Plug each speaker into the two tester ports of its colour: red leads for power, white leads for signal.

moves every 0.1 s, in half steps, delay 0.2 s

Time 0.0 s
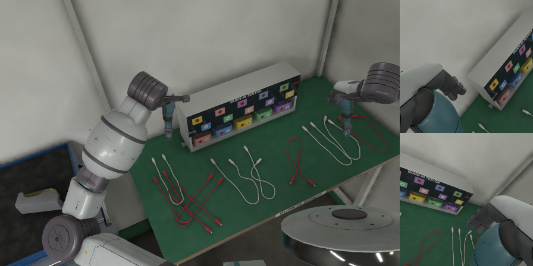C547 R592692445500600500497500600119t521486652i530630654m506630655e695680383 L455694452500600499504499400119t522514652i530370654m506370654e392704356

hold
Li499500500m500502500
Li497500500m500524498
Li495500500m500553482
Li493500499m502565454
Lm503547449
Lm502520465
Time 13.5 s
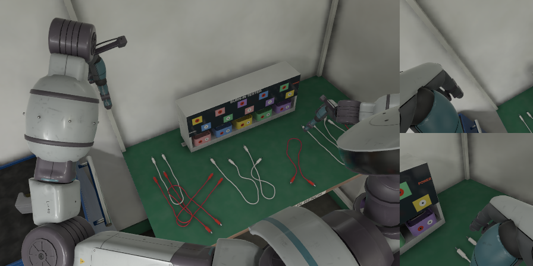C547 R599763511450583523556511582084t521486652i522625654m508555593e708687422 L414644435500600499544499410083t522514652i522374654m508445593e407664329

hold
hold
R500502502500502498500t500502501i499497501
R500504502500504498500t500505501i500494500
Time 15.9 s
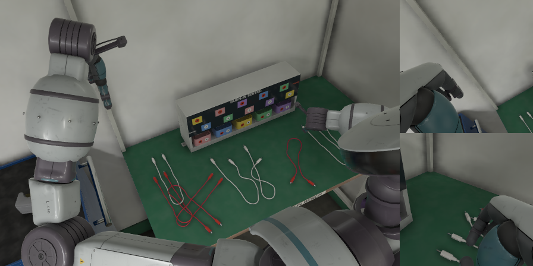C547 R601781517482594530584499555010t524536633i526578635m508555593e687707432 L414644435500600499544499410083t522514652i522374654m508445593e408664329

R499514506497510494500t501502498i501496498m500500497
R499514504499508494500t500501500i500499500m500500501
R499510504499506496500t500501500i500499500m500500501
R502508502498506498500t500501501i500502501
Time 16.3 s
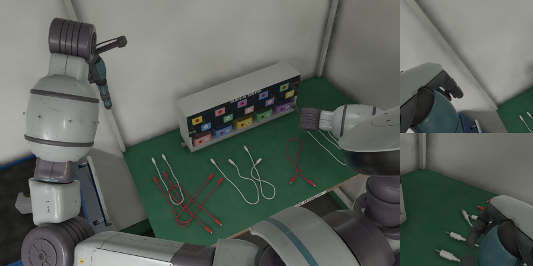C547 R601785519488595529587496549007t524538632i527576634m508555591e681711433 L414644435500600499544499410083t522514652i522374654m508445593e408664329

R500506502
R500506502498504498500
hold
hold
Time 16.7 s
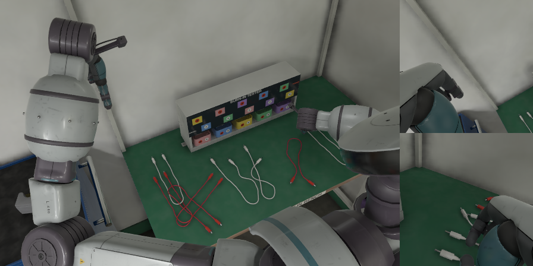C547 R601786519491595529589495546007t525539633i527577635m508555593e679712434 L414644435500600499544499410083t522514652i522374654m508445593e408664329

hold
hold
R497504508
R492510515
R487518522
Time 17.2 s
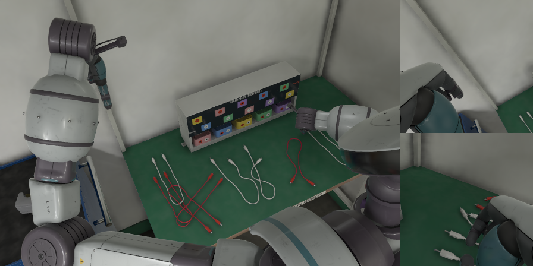C547 R601787519492596528589494545007t525539633i527577635m508555593e678713434 L414644435500600499544499410083t522514652i522374654m508445593e408664329

R484524526
R487524522e481508509
R492522513e487504506
R499516506502500500500
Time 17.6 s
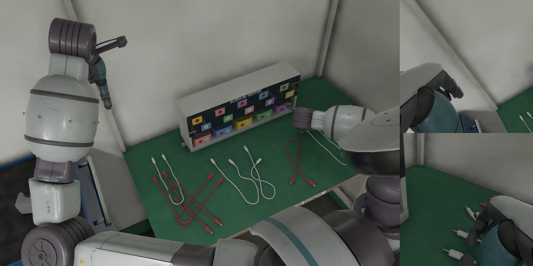C547 R599790523492596528589495545007t525539633i527577635m508555593e673715436 L414644435500600499544499410083t522514652i522374654m508445593e408664329

R500508502
hold
hold
hold
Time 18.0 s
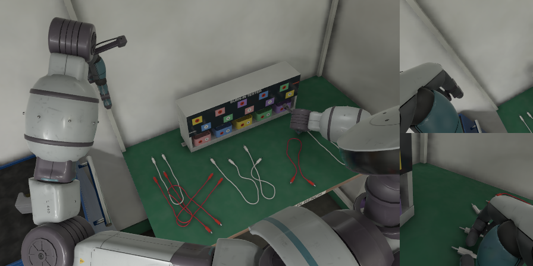C547 R598793525491595529589494545007t525539633i527577635m508555593e671716436 L414643435500600499544499410083t522514652i522374654m508445593e407664329

R500504500
R500506500
hold
hold
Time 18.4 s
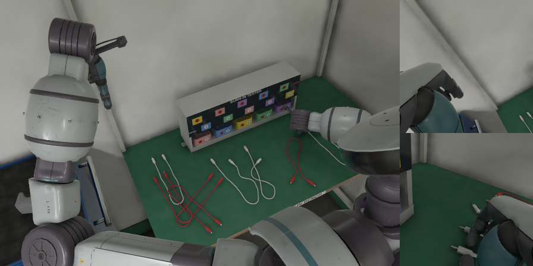C547 R598794525491595529589494545007t525539633i527577635m508555593e671716436 L414644435500600499544499410083t522514652i522374654m508445593e407664329

hold
R500504500
hold
R500504500
Rt499499500
R500504500
Rt499499501
Rt500501501i500498500
Rt500504501i500495500
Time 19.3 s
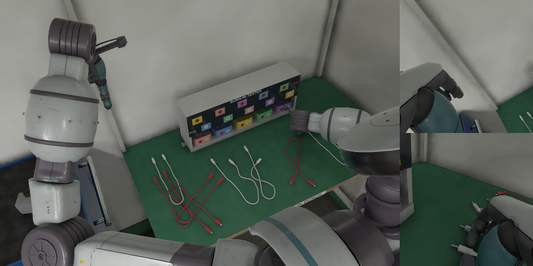C547 R598795525491595529589495545007t524539632i527577635m508555593e671717436 L414644435500600499544499410083t522514652i522374654m508445593e408664329

R502502500
R502502500500500500500t499504500i500495500
Rt499503500i500495500
Rt499503500i500495500
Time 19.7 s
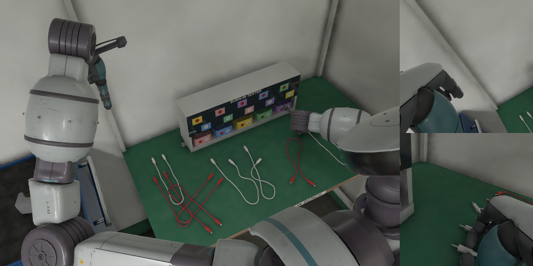C547 R598795525491595529589495545001t525542633i527573635m508555593e671717436 L414644435500600499544499410083t522514652i522374654m508445593e408664329

Rt500498500i500499500
Rt500502499i500497498m500500499
Rm500500498
Rt500504499i501496499m500500497
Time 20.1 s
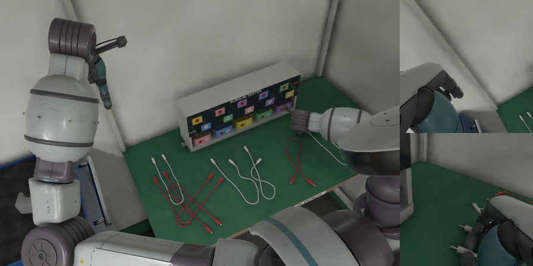C547 R598795525491595529589495545000t524543633i527570636m508555593e671716436 L414644435500600499544499410083t522514652i522374654m508445593e408664329

hold
R500500500m500500498
Ri500497498
hold
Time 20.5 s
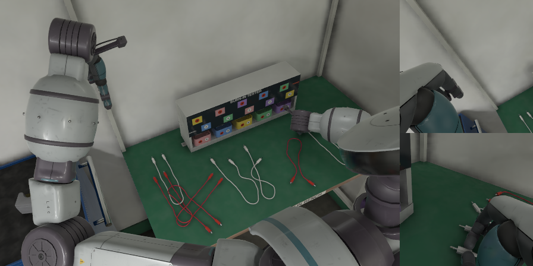C547 R598795525491595529589495545000t524544633i528569636m508555590e671716436 L414644435500600499544499410083t522514652i522374654m508445593e407664329

hold
R500498500
R500496500
R498488500
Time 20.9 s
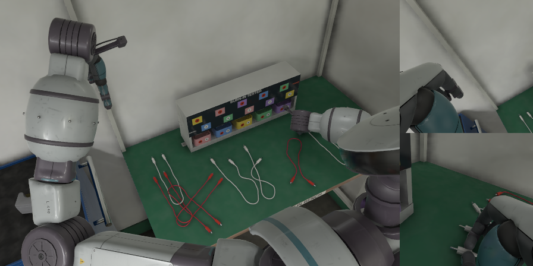C547 R598795525491595529589495545000t524544633i527569635m509555589e671716436 L414644435500600499544499410083t522514652i522374654m508445593e407664329

R494480499
R484468498499500504500
R472460496497500506500
R456454494495500509500
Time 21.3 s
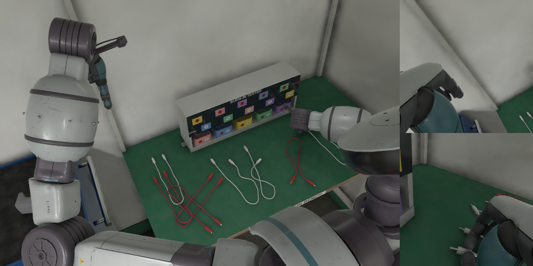C547 R597791525491595529589495545000t524544633i527569635m509555589e672716436 L414644435500600499544499410083t522514652i522374654m508445593e408664329

R439458489492500513500e475496517
R419462487492502517500e463502519
R407470485489502519500m500500499e453510518
R399480484489502521500m500500498e447516515
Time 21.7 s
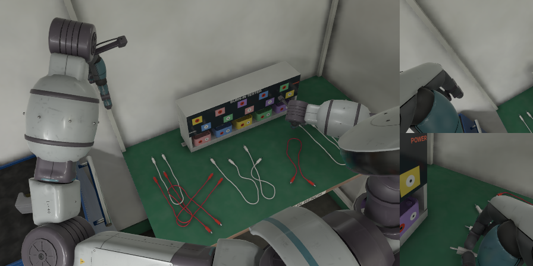C547 R586782523483595525589504545000t524544633i527569635m509555589e669715438 L414644435500600499544499410083t522514652i522374654m508445593e408664329

R397486484489502523500
R397492484488502525500
R400498482488500525500t501503499
R405506483489500521500e445520504
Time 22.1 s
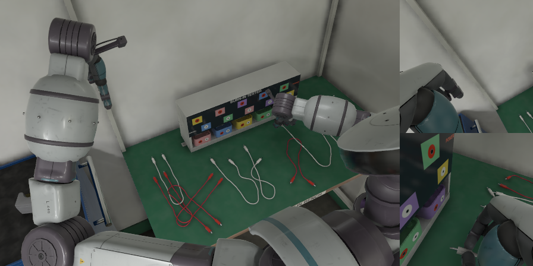C547 R564778519469593518588521542000t524544633i527569635m509555587e658718442 L414644435500600499544499410083t522514652i522374654m508445593e407664329

R417514486492502517500e449518503
R433516491494502513500e458516500
R450518493496500512500m500500501
R468516496497500508500
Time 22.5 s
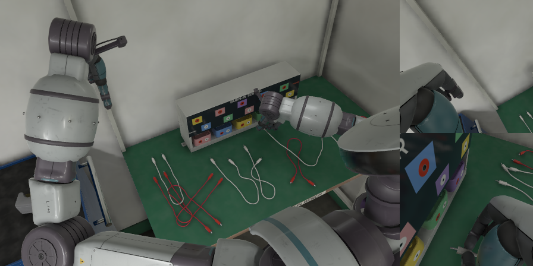C547 R545780516456589512585536539000t524544633i527569635m509555587e646723442 L414644435500600499544499410083t522514652i522374654m508445593e407664329

R484514496
R492508497
hold
hold
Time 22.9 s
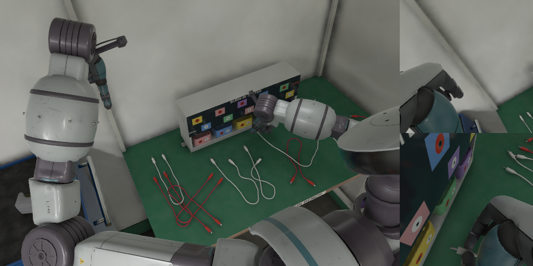C547 R539783515453587510583541538000t524544633i527569635m509555588e641725442 L414644435500600499544499410083t522514652i522374654m508445593e407664329

hold
R497502508502504502500
R492504517504508503500
R486506526506512503500
R483506532506514501500
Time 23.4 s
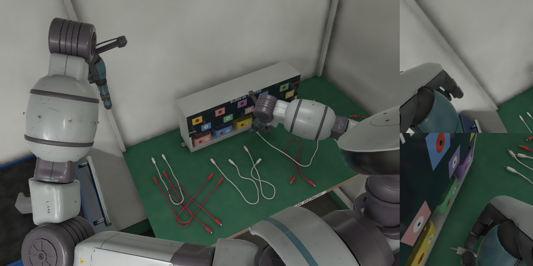C547 R538783516452587512583541537000t524544633i527569635m509555588e640726442 L414644435500600499544499410083t522514652i522374654m508445593e407664329

R484506526504512501500
R491502519
R497500508t501504498
hold
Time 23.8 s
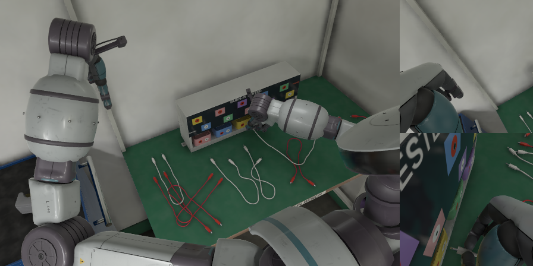C547 R535784522452586518586541531000t524544633i527569635m509555588e634727442 L414644435500600499544499410083t522514652i522374654m508445593e407664329

hold
hold
hold
R498500502
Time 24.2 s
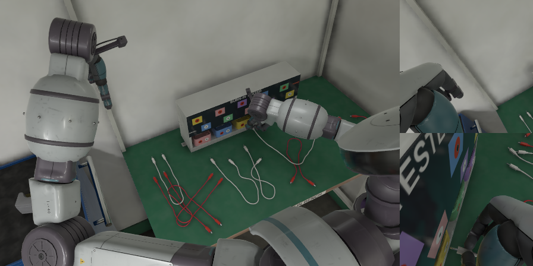C547 R535784522452586519586541531000t524544633i527569635m509555588e633727442 L414644435500600499544499410083t522514652i522374654m508445593e407664329

R497500504
R497500508
R497500508
R497500508
R495500507
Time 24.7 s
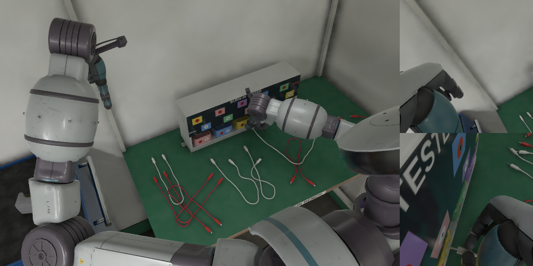C547 R534784523453586519586541531000t524544633i527569635m509555588e633726443 L414644435500600499544499410083t522514652i522374654m508445593e407664329

R497500508
hold
R497498504
hold
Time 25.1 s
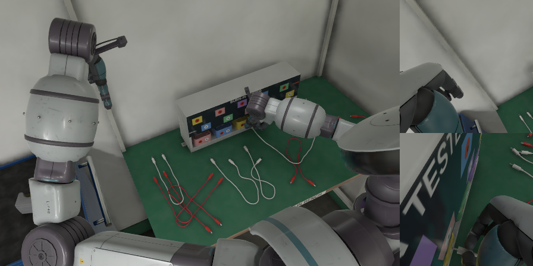C547 R534785524453586518586541531000t524544633i527569635m509555588e631726443 L414644435500600499544499410083t522514652i522374654m508445593e407664329

hold
Rt502505498i501495498
hold
Rt502506498i501494498m500500499
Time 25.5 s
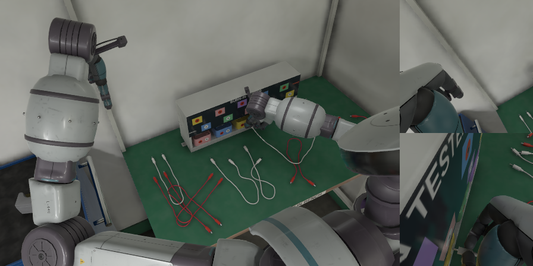C547 R534784525453586519586541531000t524545633i527569635m509555588e631726443 L414644435500600499544499410083t522514652i522374654m508445593e407664329

R497500504
R497500506t502507497i501493497m500500498
hold
R497500506t502508497i501492496m500500498
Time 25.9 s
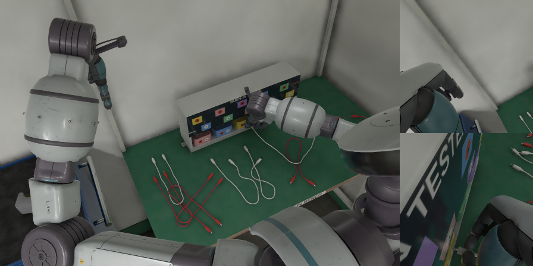C547 R534784525453586519586541531000t524545633i527569636m509555587e631726443 L414644435500600499544499410083t522514652i522374654m508445593e407664329

hold
R497498508t503509496i502491495
hold
R495500509t503510495i502489494m500500499e495490507
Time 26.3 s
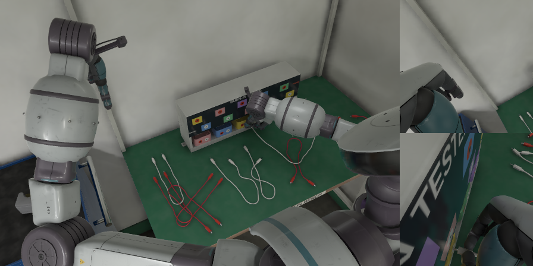C547 R534784525453586519586541531000t524545633i527569636m509555585e631726443 L414644435500600499544499410083t522514652i522374654m508445593e407664329

R494500511
R494500513t502511495m500500498
R494500515t503512494i503488493
R494500517
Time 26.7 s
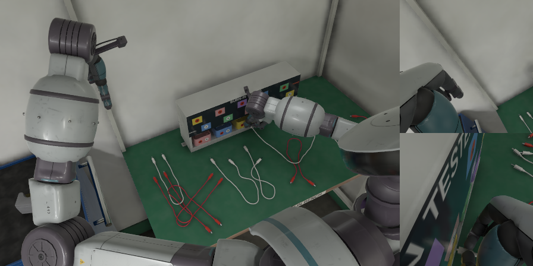C547 R533784526453586519586541531000t524545633i527569636m509555584e630725444 L414643435500600499544499410083t522514652i522374654m508445593e408664329

R494500517
R494500515t505513494i501486492m500500499
hold
Rt506514494i499485491m500500498
